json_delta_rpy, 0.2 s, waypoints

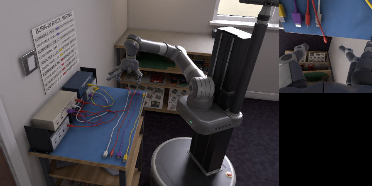R 366 -363 53, 3 -19 -98, 89 -44 12, 100, tips 0 -68 176, 30 124 157, 0 56 178, -30 124 157. Base. Camera 811 855 756, -34 -78 -52, -92 38 3

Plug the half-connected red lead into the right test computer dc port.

{"arm": {"position": {"x": -1.6, "y": 1.4, "z": -4.0}, "rotation": {"roll": -4.1, "pitch": -0.6, "yaw": 2.0}, "grip": 0.53, "thumb": {"thumb_x": 0.0, "thumb_y": 9.0, "thumb_z": 0.0}, "index": {"index_x": 0.0, "index_y": -0.4, "index_z": 0.0}, "middle": {"middle_x": 0.0, "middle_y": -12.0, "middle_z": 0.0}, "ring": {"ring_x": 0.0, "ring_y": 0.5, "ring_z": -0.6}}, "base": {"forward": 0.2, "left": 0.0, "turn_left": 0.0}}
